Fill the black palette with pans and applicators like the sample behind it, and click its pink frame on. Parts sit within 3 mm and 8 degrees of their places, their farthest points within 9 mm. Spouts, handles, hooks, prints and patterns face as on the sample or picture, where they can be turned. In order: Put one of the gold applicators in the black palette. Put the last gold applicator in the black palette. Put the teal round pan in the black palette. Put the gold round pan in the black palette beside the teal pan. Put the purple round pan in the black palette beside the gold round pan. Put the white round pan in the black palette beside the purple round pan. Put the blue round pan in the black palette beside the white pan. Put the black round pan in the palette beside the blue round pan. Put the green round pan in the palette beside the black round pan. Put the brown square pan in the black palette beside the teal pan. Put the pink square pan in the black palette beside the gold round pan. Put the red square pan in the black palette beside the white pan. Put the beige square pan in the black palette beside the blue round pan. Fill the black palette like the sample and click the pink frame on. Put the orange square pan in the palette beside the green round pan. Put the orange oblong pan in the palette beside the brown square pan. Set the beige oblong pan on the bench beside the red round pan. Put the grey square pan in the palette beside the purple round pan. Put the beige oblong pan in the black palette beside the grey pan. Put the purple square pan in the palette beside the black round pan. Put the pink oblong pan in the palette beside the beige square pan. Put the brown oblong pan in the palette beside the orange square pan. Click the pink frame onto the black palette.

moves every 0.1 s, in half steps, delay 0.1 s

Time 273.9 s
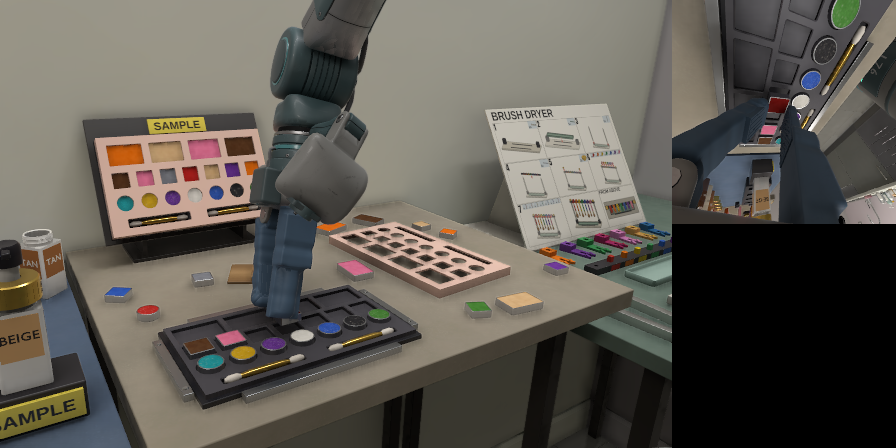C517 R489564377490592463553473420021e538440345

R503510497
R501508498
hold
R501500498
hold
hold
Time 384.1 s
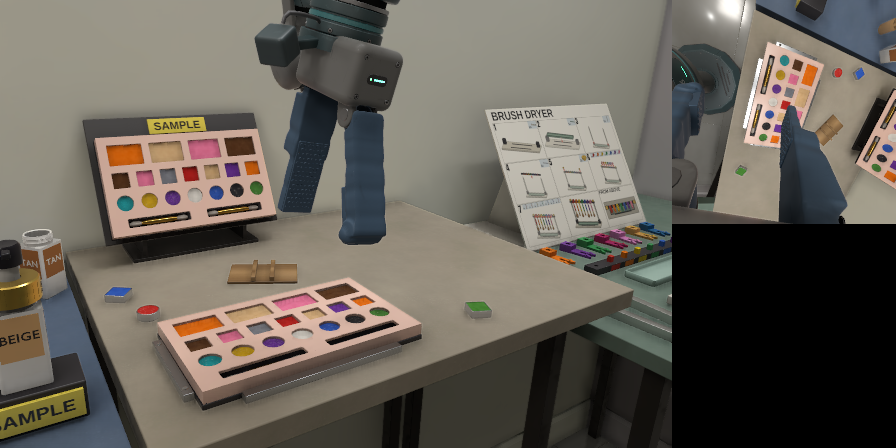C517 R494534372477597505446483582086e565427307

done
